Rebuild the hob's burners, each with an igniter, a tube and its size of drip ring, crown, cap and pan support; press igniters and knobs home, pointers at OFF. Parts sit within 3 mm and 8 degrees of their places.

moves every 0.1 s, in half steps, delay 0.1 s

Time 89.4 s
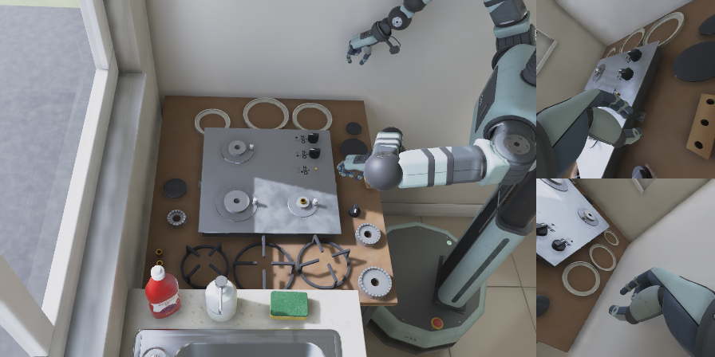C554 R587796582500600500401500514014t513521605i513558605m505536562r492534555e645687573 L582835492500600501592500461027t512480604i520440605m506441605r492466556e580748433

L515518416498486501500
L513522447499492498500
L505518475
L502514493
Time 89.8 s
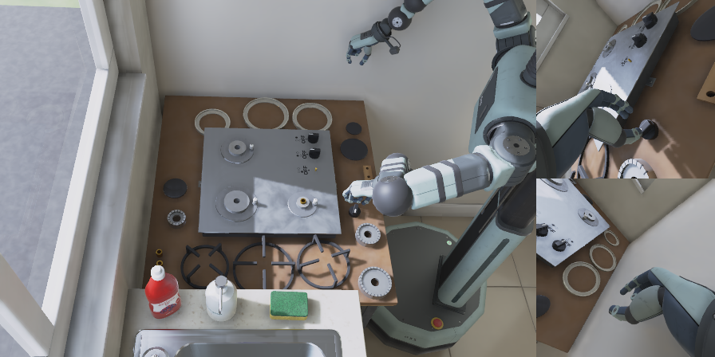C554 R587796582500600500401500514014t513521605i513558605m505536562r492534555e645687573 L586839473500600501596500472027t512480604i520440605m506441605r492466556e584749418

L500508500
L503504500
hold
hold
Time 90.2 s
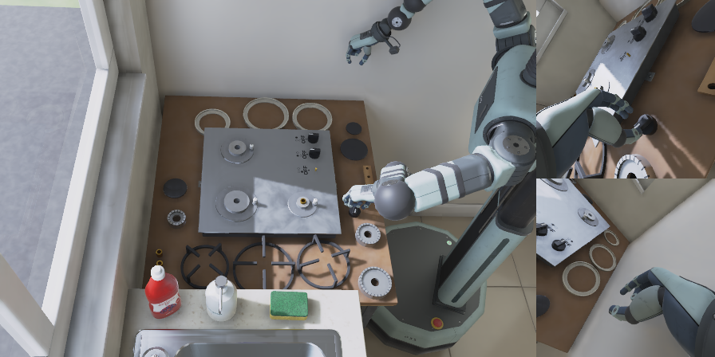C554 R587796582500600500401500514014t513521605i513558605m505536562r492534555e645687573 L585841472500600500596500472027t512480604i520440605m506441605r492466556e585749416

hold
L501500502
L502500506
hold
hold
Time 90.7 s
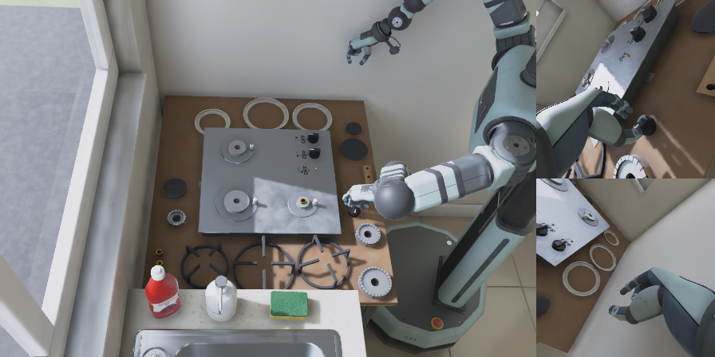C554 R587796582500600500401500514014t513521605i513558605m505536562r492534555e645687573 L586841473501600500596500472027t512480604i520440605m506441605r492466556e584749416

hold
L506512500500506503500
L506526500500510503500
L503528500e495500512
